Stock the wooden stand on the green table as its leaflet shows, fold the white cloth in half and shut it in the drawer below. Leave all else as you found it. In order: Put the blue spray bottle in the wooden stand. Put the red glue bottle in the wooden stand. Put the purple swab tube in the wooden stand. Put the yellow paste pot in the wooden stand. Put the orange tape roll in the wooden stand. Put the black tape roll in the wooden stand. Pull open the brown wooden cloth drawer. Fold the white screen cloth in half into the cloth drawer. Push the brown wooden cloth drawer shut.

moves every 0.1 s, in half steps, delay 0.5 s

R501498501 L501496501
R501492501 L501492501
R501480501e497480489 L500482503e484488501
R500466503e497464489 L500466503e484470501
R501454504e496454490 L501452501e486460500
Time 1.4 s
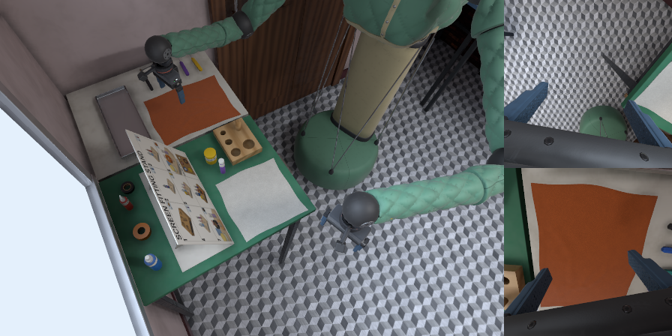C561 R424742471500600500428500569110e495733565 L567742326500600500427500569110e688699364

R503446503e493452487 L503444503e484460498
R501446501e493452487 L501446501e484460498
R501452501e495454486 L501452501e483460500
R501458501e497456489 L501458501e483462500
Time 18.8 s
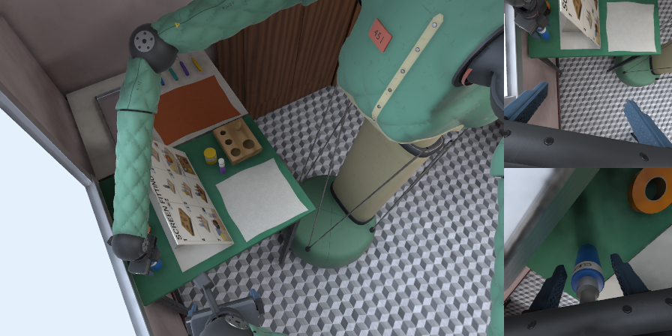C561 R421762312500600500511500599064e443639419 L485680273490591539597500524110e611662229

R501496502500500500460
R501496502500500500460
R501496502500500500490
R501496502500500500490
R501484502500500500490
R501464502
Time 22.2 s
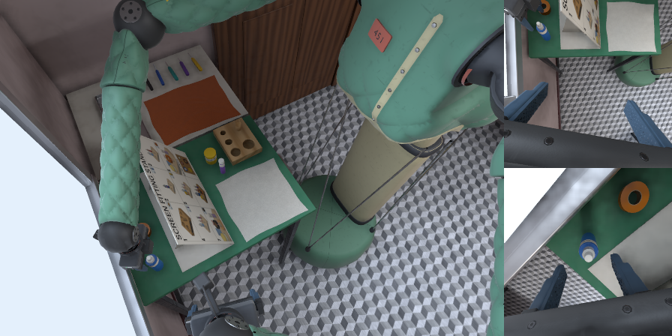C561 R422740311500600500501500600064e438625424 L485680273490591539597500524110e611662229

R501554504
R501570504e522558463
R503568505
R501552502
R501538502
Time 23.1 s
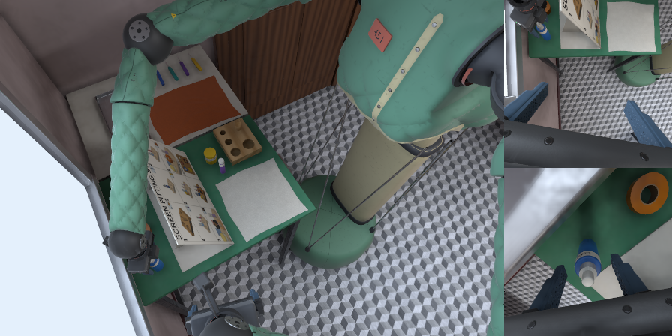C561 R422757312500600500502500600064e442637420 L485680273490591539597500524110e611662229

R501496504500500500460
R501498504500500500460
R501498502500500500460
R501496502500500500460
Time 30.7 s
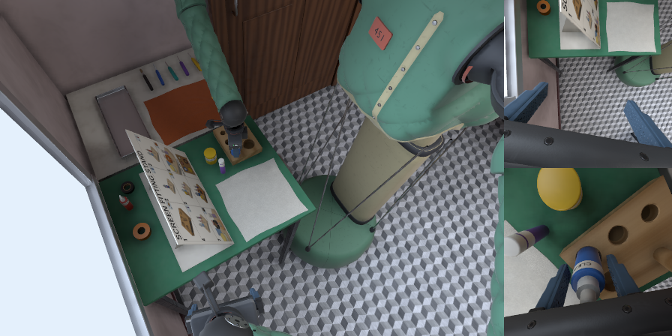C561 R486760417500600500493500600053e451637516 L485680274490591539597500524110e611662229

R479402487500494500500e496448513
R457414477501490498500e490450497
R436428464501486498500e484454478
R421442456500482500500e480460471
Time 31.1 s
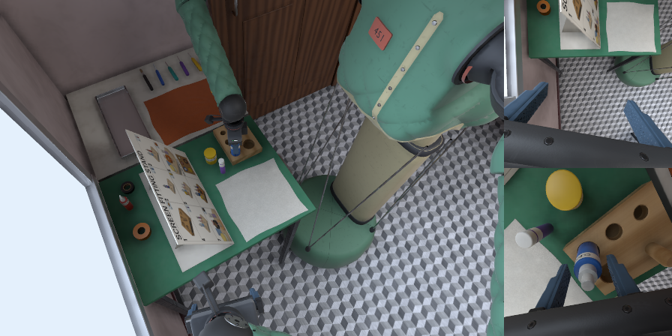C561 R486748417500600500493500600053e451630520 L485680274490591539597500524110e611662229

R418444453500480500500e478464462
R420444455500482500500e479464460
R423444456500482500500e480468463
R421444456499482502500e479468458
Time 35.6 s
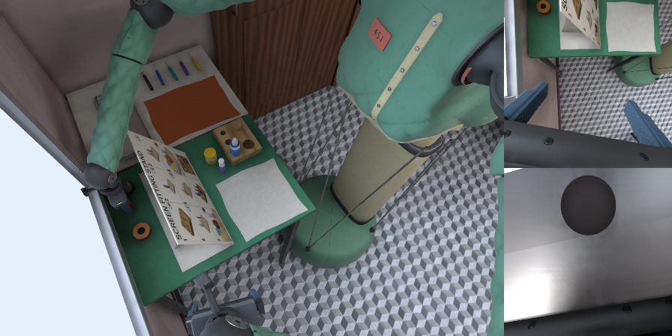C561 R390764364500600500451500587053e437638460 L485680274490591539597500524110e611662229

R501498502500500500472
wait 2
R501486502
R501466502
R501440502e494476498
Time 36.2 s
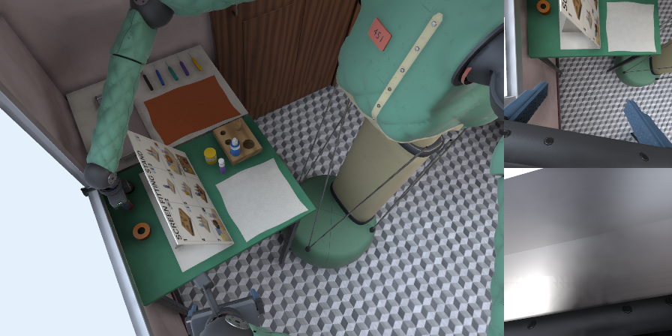C561 R390764364500600500451500587025e437638460 L485680274490591539597500524110e611662229

R501416502e491460502
R501396502e490454505
R501392502e494456513
R501388502e493454508
R501388502e495454509
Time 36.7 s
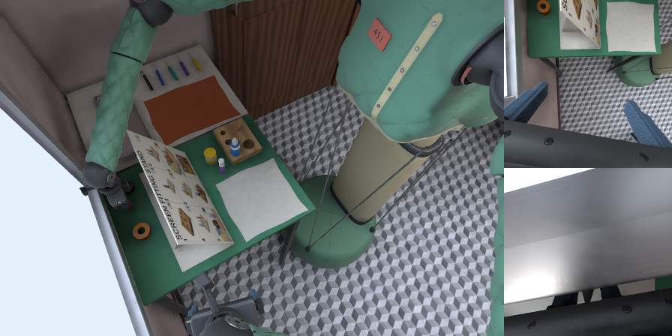C561 R390759364500600500452500587025e436634463 L485681273490591539597500524110e611662229

R501390502e497458510
R501390502e498458508
R501388502e498456501
R505388504e499456502 Le486502504
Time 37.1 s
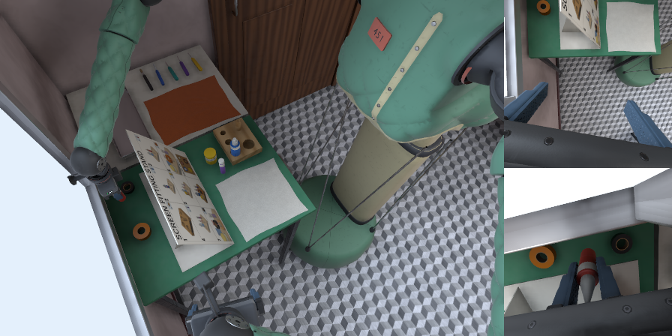C561 R390737364500600500451500587025e434620469 L485680274490591539597500524110e611662229

R519400514500504500500e500462515
R539410530500512500500e505464531
R560434545500520500500
R578464559501526498500
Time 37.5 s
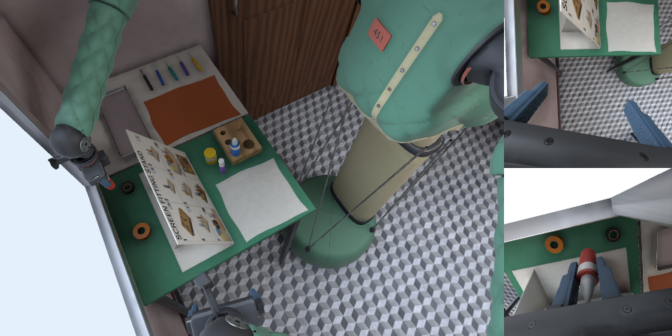C561 R390714364500600500451500587025e434608475 L485681274490591539597500524110e611662229

R585488565501528498500e514500556
R588502568501530498500e516502557
R589510566501530498500e518504558
R585518563500528500500e518512551
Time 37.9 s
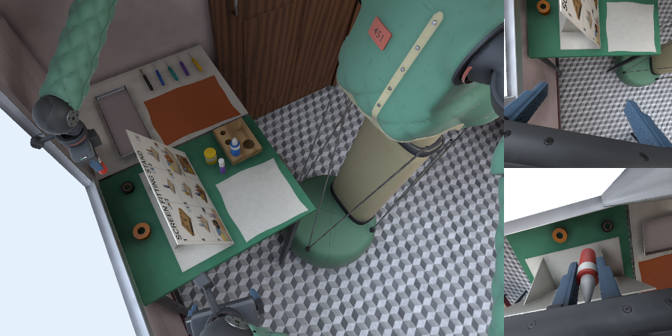C561 R396693368499600500457500590025e436599487 L485681274490591539597500524110e611662229

R584528561501522498500e516518543
R583538558501516498500e516522543
R578550555500508500500e514524536
R574560553
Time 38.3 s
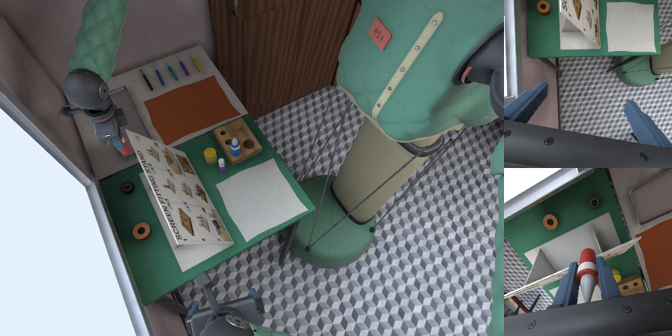C561 R414691382500600500478500597025e441597503 L485680274490591539597500524110e611662229

R569564550
R567568549
R564570544e508532515
R564570544e508530515
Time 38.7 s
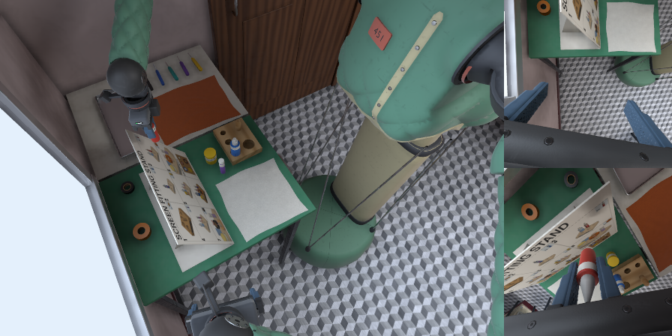C561 R432698395500600500492500600025e446601515 L485680274490591539597500524110e611662229

R565570547e510534516
R565570547e509532513
R567572547
R563570546500502500500
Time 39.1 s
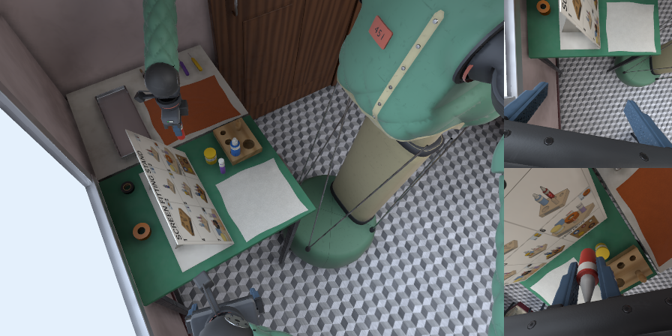C561 R447713406500600500493500600025e450608523 L485680274490591539597500524110e611662229

R564570544
R564568544e507534504
R555558539e509534505
R541544529e514540510
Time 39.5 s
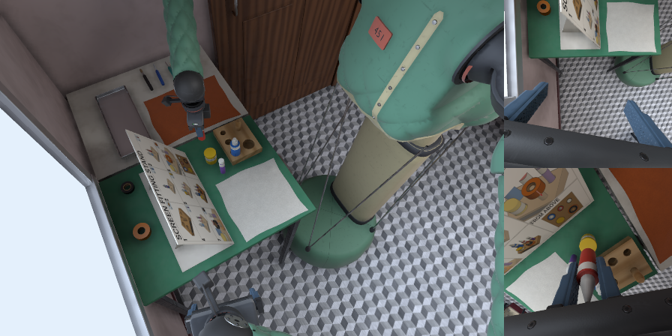C561 R461730416500600500492500600025e453616528 L485680274490591539597500524110e611662229

R526524516e511532505
R512508508e502514499
Re499504498
hold
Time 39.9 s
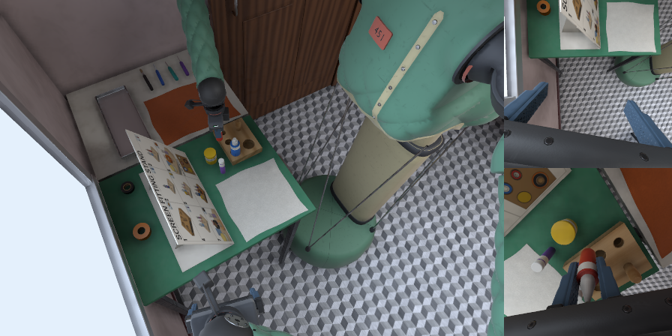C561 R474745426500600500493500600025e456624531 L485680274490591539597500524110e611662229

hold
R502508499
R502518499
R504522501
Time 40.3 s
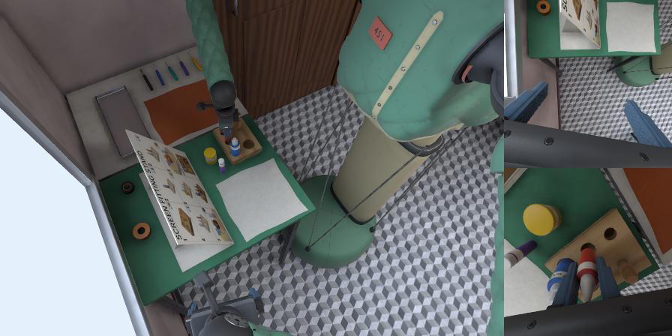C561 R479751429500600500493500600025e459628533 L485680274490591539597500524110e611662229

R504524501
R502524499
R502524501
R502520501
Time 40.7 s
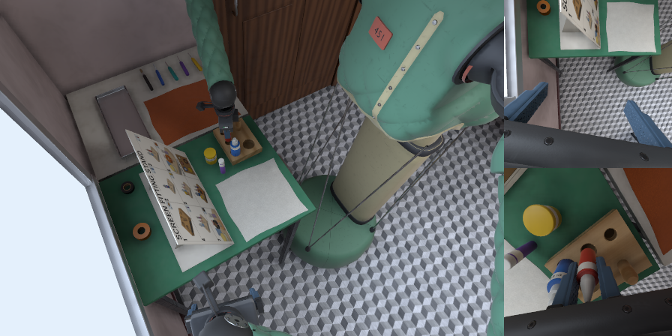C561 R478752429500600500493500600025e458629532 L485680274490591539597500524110e611662229

R502514501e489506480
R502506501
R502500501
hold
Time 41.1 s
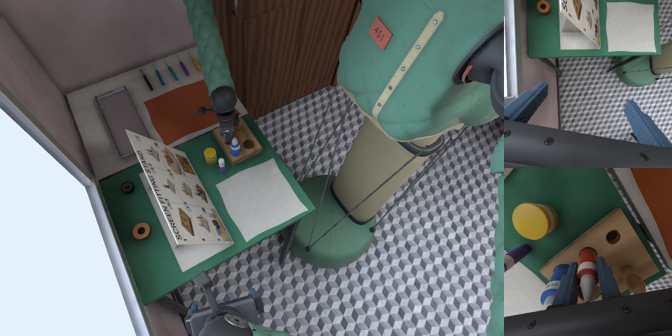C561 R479758429500600500493500600025e458632530 L485680274490591539597500524110e611662229

hold
R502500501500500500510
hold
hold
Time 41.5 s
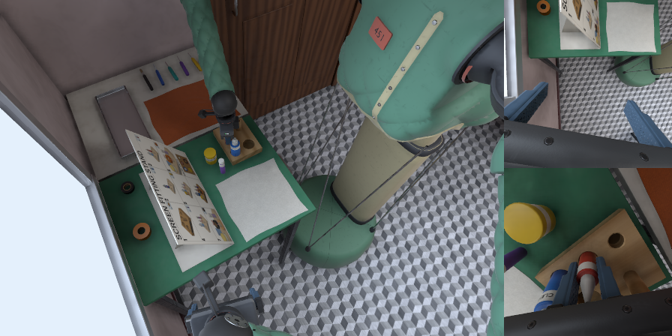C561 R479761429500600500493500600025e457633529 L485680274490591539597500524110e611662229

hold
R502488501
R502470501
R502448501
R504426501
R501412490e499462510
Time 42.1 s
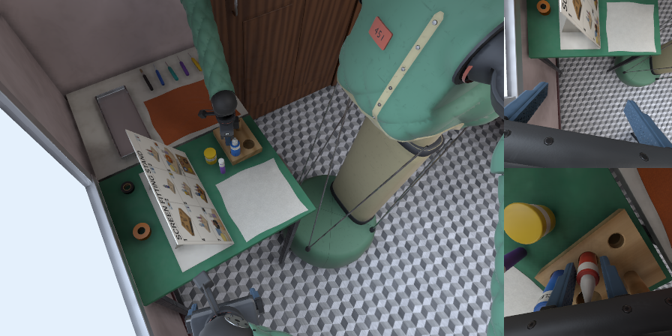C561 R479761429500600500493500600035e457633529 L485680274490591539597500524110e611662229

R498414470e485466487
R493444446
R488490423
R485520410
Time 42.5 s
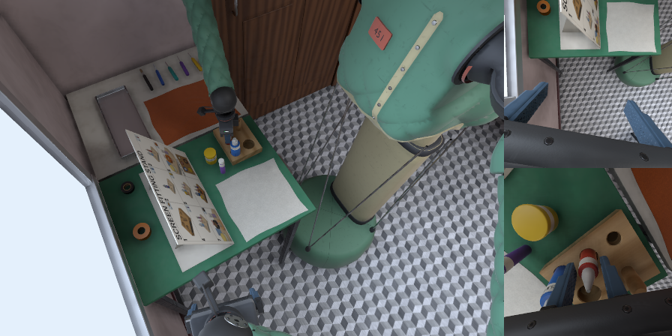C561 R478754429500600500493500600035e459628534 L485680274490591539597500524110e611662229

R486528408
R489526426e461524409
R493516446
R499508468
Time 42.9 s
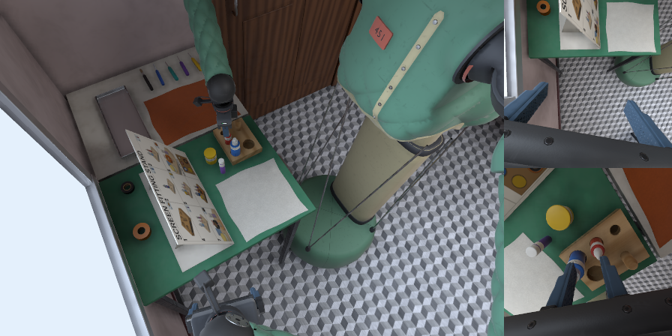C561 R477739420500600499493501600035e454625527 L485680274490591539597500524110e611662229

hold
R502498501
hold
hold
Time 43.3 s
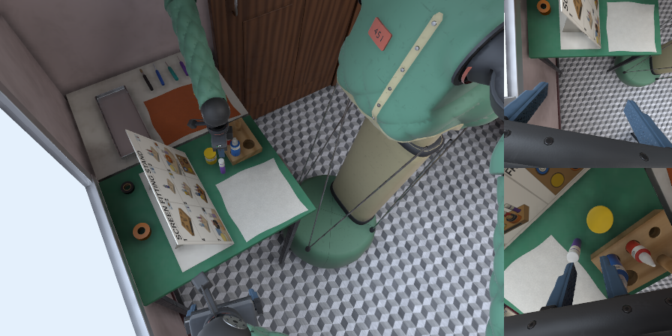C561 R474746402500600500493500600035e446631509 L485681274491591539597500524110e611662229

hold
hold
R501498502
hold
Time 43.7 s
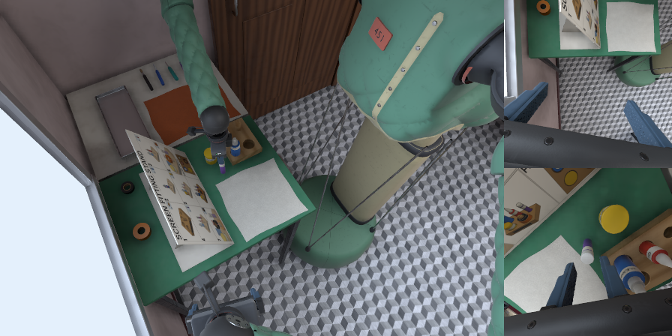C561 R474746400500600500493500600035e445631507 L486680274490591539597500524110e611662229

R501498502
hold
hold
R502510501500500500514
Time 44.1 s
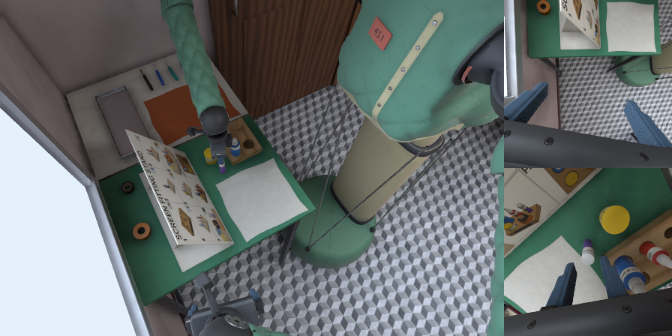C561 R473746399500600500493500600035e445631507 L485681274490591539597500524110e611662229

R502522501
R502534501
R502542501
R502546501e495522474
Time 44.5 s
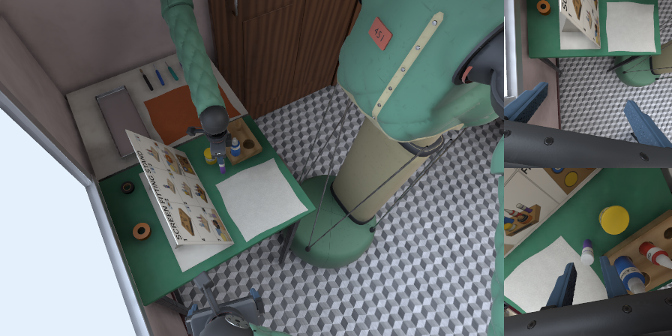C561 R473746400500600500493500600035e445631507 L485680274490591539597500524110e611662229

R501548502
R502536501
R501526502
R504514501
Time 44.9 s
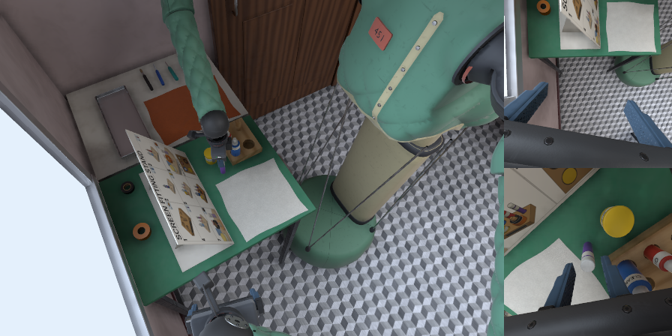C561 R473754399500600500493500600049e445636505 L485680274490591539597500524110e611662229

R504502501
hold
hold
R502498501500500500460
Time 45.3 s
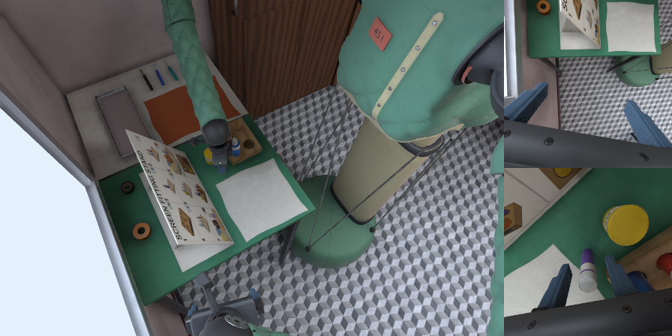C561 R473763400500600500493500600049e445640503 L485680274490591539597500524110e611662229

R501498502500500500460
R501498502500500500460
R502498501500500500461
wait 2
R501494502
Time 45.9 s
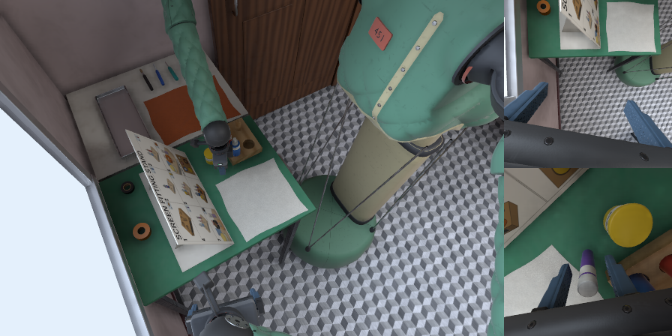C561 R474763399500600500493500600048e446640502 L485680274490591539597500524110e611662229

R501480502
R501460504
R500436515e499464518
R500420529e502450536
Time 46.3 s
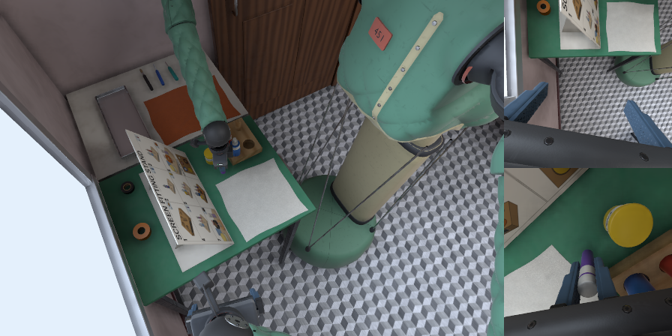C561 R474763399500600500493500600020e446640502 L485680274490591539597500524110e611662229

R502418551e514448558
R502428571e527450579
R499436585
R499446594
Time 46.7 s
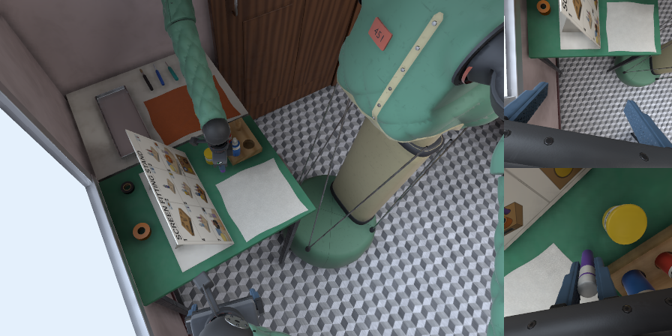C561 R473757400500600500493500600020e446636506 L485680274490591539597500524110e611662229

R499450594
R500458592
R498490583e551478566
R500530569
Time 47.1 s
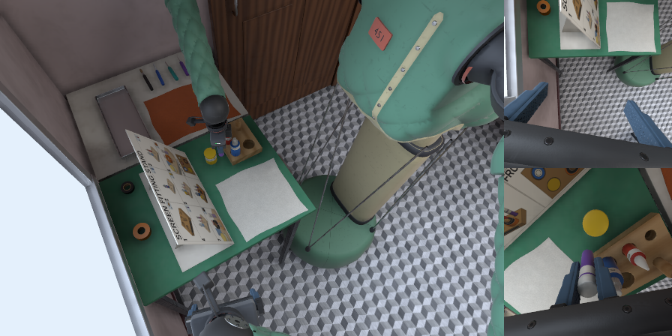C561 R473741412500600499493501600020e452624525 L485680274490591539597500524110e611662229

R501564540
R500582513
R500568500
R502546499e478518470
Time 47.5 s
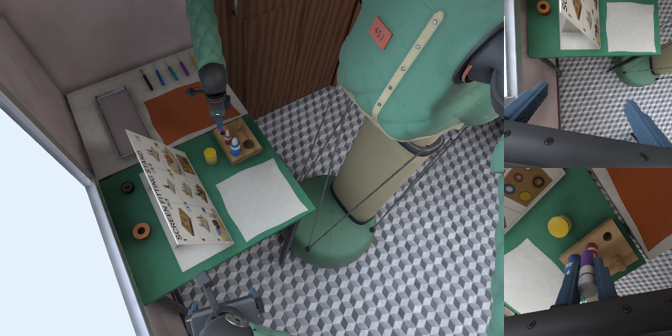C561 R473731432500600499493501600020e467617546 L485680274490591539597500524110e611662229

R504520499
hold
R504496501
hold
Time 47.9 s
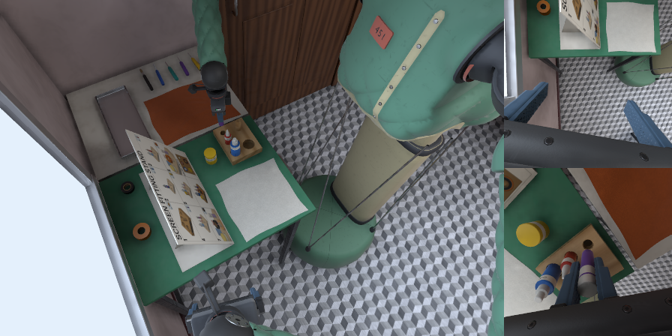C561 R472746440501600500493500600020e467622545 L485680274490591539597500524110e610662229

hold
hold
hold
R503496497
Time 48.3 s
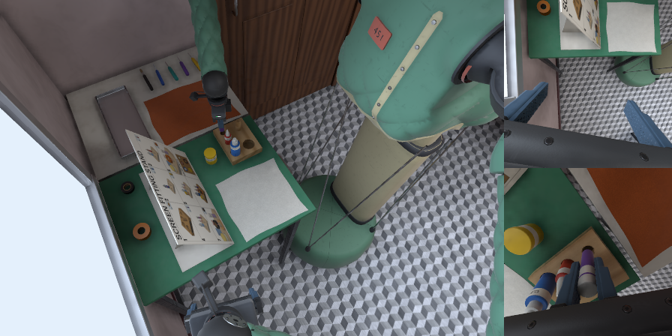C561 R472750440500600500493500600020e466623543 L485680274490591539597500524110e611662229

hold
hold
hold
R504508501
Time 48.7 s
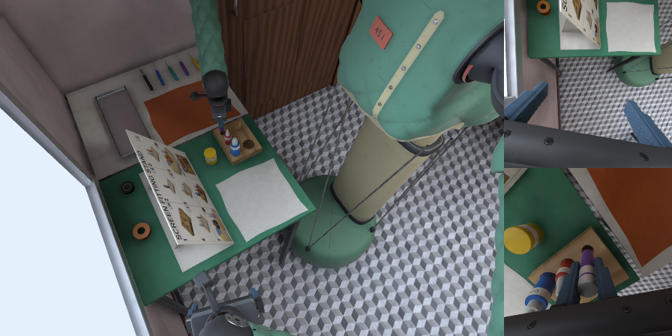C561 R472750440500600500493500600020e465623543 L485680274490591539597500524110e611662229

R505518504
R506522502
R504522501
R502524501
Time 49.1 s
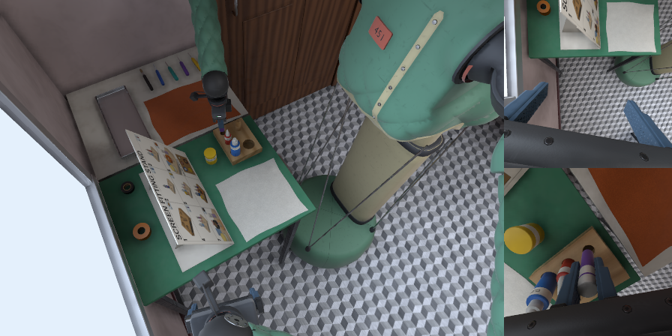C561 R472750440500600500493500600020e465623543 L485680274490591539597500524110e611662229

R502526501
R502522499
R502514501
R504506501
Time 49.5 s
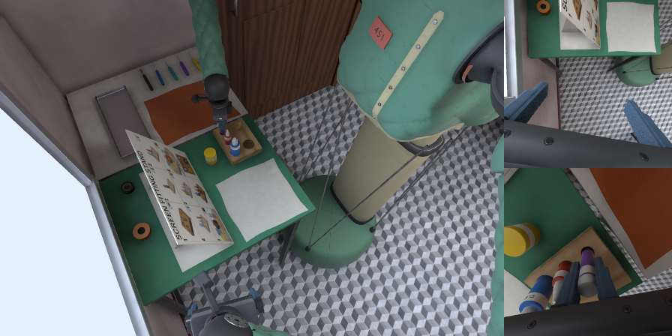C561 R473755440500600500493500600020e464625541 L485680274490591539597500524110e611662229

hold
hold
R502498499500500500510
hold
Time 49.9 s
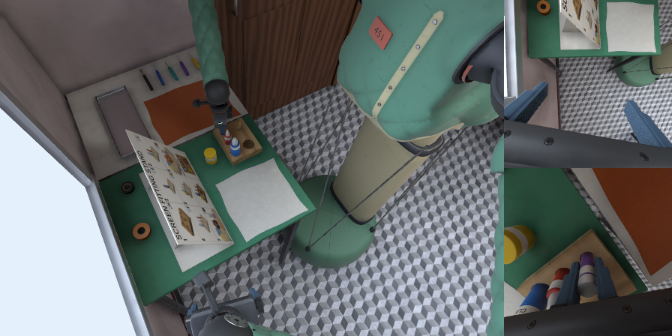C561 R473761440500600500493500600020e463628539 L485680274490591539597500524110e611662229

hold
hold
R502494501
R502482501
R504464501e498482501
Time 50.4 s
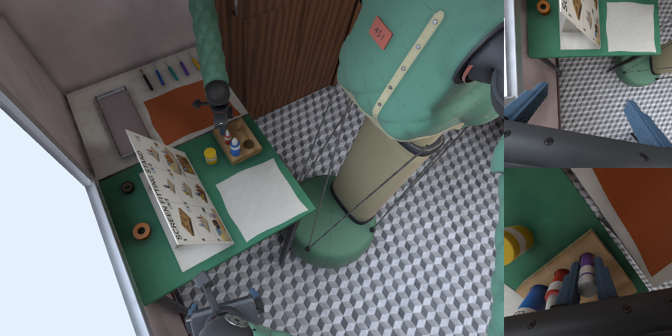C561 R473761440500600500493500600023e463628539 L485680274490591539597500524110e611662229

R504440501
R500424494
R490434472
R480456448
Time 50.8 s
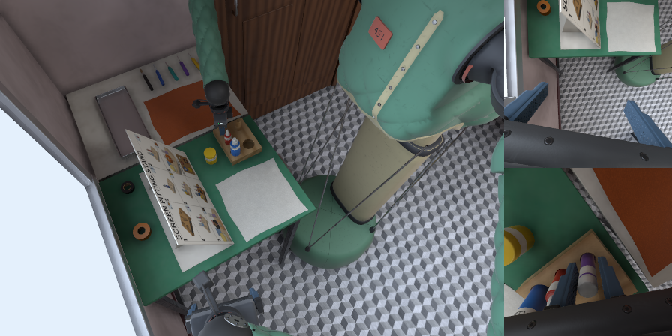C561 R473760440500600500493500600030e463628539 L485680274490591539597500524110e611662229

R471496429e445510427
R468528419e435524403
R469538422e442532401
R473534429e454530415
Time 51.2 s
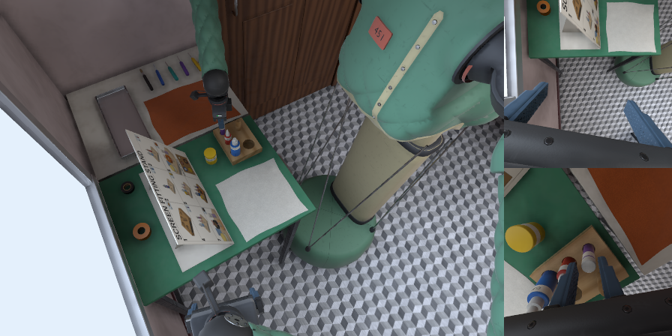C561 R472746437500600500493500600030e465622543 L485680274490591539597500524110e611662229

R483526447e466524431
R489516466
R495506482
hold
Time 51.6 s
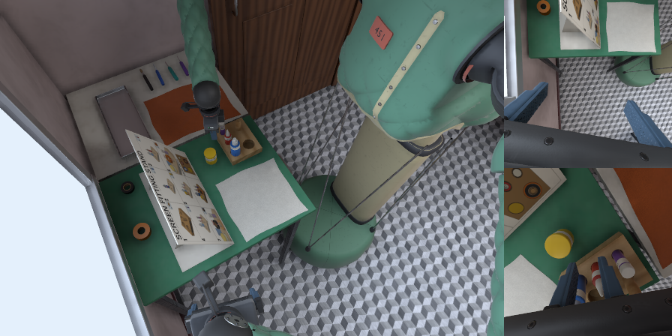C561 R465750421500600500493500600030e454626527 L485681274491591539597500524110e610662229

hold
hold
hold
hold
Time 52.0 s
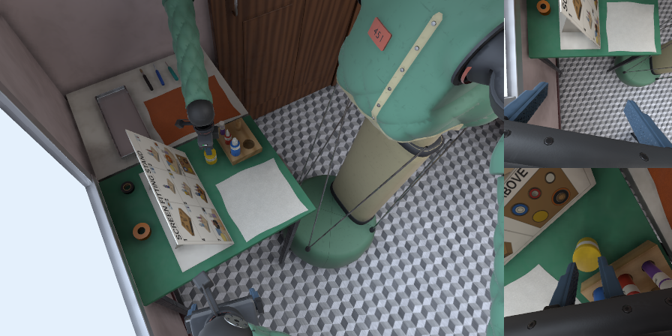C561 R461754413500600500493500600030e449629518 L485680274490591539597500524110e611662229

R503498503
hold
hold
hold
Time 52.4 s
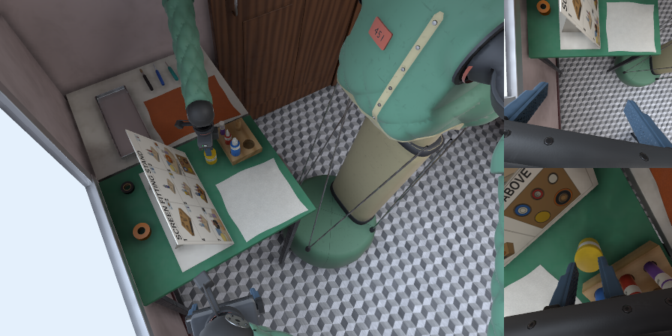C561 R461754412500600500493500600030e449629517 L485680274490591539597500524110e611662229

hold
R502502501500500500540
R504508501500500500540
R503510503500500500540
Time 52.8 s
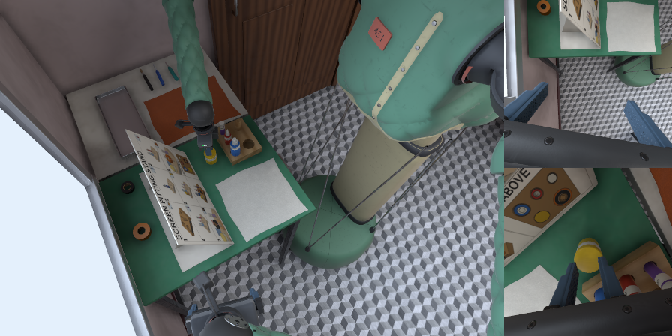C561 R461754413500600500493500600030e450629518 L485680274490591539597500524110e611662229

R503510503500498500519
R504510501
R504512501
R502520501
R502528501
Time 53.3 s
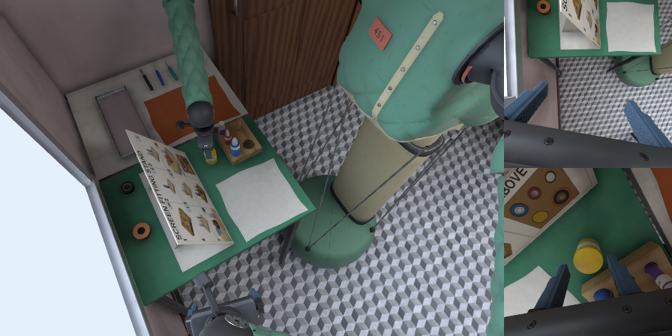C561 R461756413500600500493500600072e450630517 L485680274490591539597500524110e611662229

R502528501
R502522501
R502510501e493506481
R502500501
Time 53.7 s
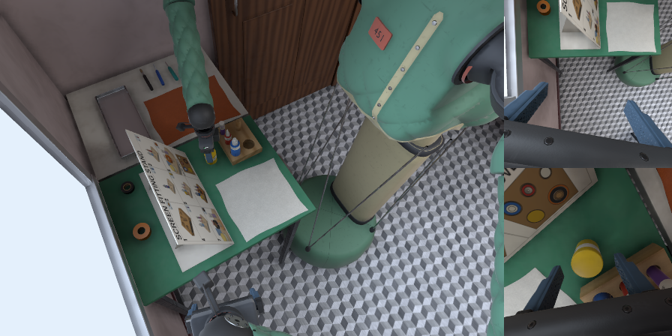C561 R462760413500600500493500600074e449632516 L485680274490591539597500524110e611662229

hold
hold
R502498501500500500460
R502498501500500500460
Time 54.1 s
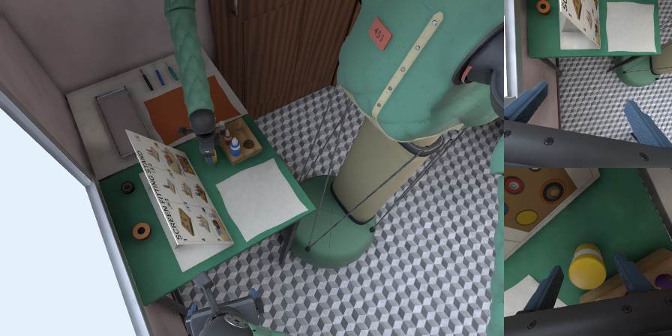C561 R462765413500600500493500600074e449635514 L485680274490591539597500524110e611662229

R502498501499500502460
R502498501499500502460
R502498501500500500490
R502498501500500500490
R502488501500500500490
